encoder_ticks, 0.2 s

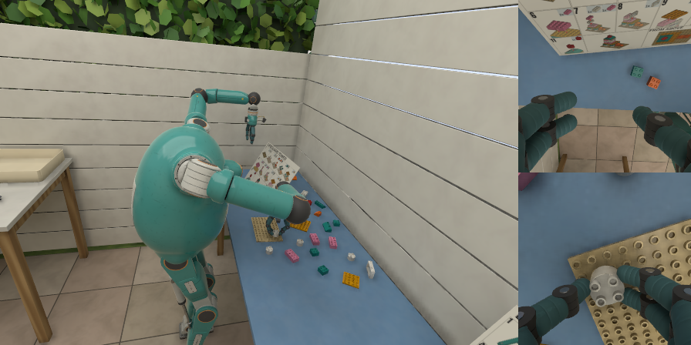R joints 77 31 -84 96 73 -75 -77, 385 -19 36, -1 1 -100, -94 34 1, 23, tips 0 -20 145, 12 19 146, -12 21 146. L joints 81 110 -66 109 -70 92 -70, 338 468 333, 0 0 -100, 0 -100 0, 50, tips 0 34 146, 12 -33 147, -12 -33 147. Torso joints 486. Base. Camera -15 -990 827, 25 87 -42, 97 -24 9
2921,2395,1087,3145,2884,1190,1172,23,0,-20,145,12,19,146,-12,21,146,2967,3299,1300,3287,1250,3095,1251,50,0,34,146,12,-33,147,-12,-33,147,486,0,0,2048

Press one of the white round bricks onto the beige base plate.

2919,2392,1083,3142,2877,1193,1173,8,0,-7,140,12,10,143,-12,9,143,2967,3299,1300,3287,1250,3095,1252,51,0,34,146,12,-33,147,-12,-33,147,486,0,0,2048
